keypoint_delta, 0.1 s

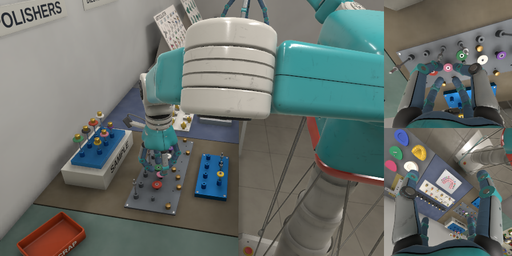R 175 159 884, 0 100 0, -26 0 -97, 126, tips 0 -73 123, 72 0 123, 0 72 123, -72 0 123. L -62 441 493, 0 100 0, -36 0 93, 29, tips 0 21 123, 21 0 123, 0 -21 123, -21 0 123. Camera 1341, 2 55 84, 100 -4 0

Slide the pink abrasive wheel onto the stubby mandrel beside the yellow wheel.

R500500500501500500500500500 L500503500502500496499500504t500500500i500500500m500500500r500500500
